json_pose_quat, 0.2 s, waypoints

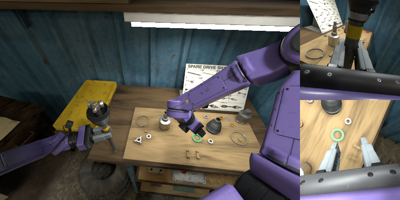R 346 -367 183, -14 -57 -81, -97 -7 22, 46. L 491 11 191, -16 -99 1, -99 16 0, 25. Base. Head -23 45. Camera 124 -33 713, 65 -28 -71, -40 -92 0
{"right": {"position": [0.346, -0.367, 0.183], "rotation": [0.272, 0.718, -0.625, 0.139], "gripper": 0.046}, "left": {"position": [0.491, 0.011, 0.191], "rotation": [0.540, 0.458, -0.537, 0.459], "gripper": 0.025}, "base": [0.000, 0.000, 0.000], "head": [-0.409, 0.785]}

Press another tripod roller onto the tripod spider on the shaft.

{"right": {"position": [0.331, -0.410, 0.123], "rotation": [0.300, 0.662, -0.632, 0.269]}, "left": {"position": [0.492, 0.011, 0.190], "rotation": [0.540, 0.457, -0.537, 0.460], "gripper": 0.015}, "head": [-0.407, 0.785]}
